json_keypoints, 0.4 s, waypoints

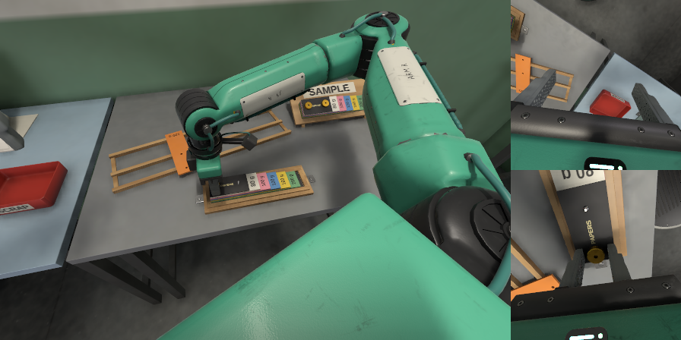R 449 -145 55, -1 1 -100, -92 39 1, 34. L 462 152 319, 0 0 -100, 0 100 0, 110. Base. Camera 119 -43 511, 53 -36 -77, -56 -83 0
{"right": {"points": [450.5, -145.5, 174.7, 474.2, -155.2, 54.5, 424.8, -134.3, 55.0]}, "left": {"points": [461.9, 152.1, 439.1, 461.7, 217.3, 319.2, 461.8, 87.3, 319.0]}, "base": [0.0, 0.0, 0.000]}

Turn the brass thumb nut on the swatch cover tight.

{"right": {"points": [450.2, -145.4, 174.4, 452.2, -154.3, 54.3, 446.2, -135.2, 54.5]}, "left": {"points": [461.7, 152.0, 439.1, 461.6, 217.2, 319.2, 461.7, 87.2, 319.0]}, "base": [0.1, 0.0, 0.000]}
